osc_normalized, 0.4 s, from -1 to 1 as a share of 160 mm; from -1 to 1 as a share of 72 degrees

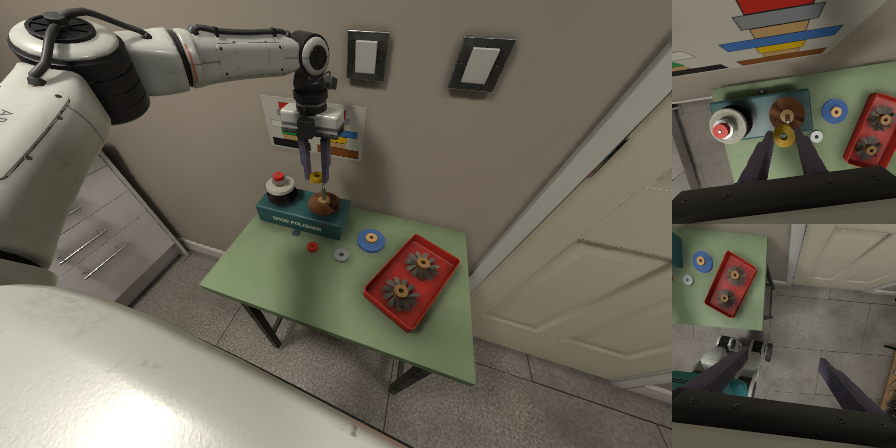R 320 -312 373, 0 0 -100, 0 -100 0, 128. L 579 262 196, 0 0 -100, 6 -100 0, 38. Base. Head 22 48. Camera 143 30 545, 62 25 -74, 38 -93 0

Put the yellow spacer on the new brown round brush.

[0.000, 0.000, 0.000, 0.000, 0.000, 0.000, -1.00, 0.079, -0.049, -0.067, 0.000, 0.000, 0.000, 0.56, 0.000, 0.000, 0.000, 0.000, 0.000]
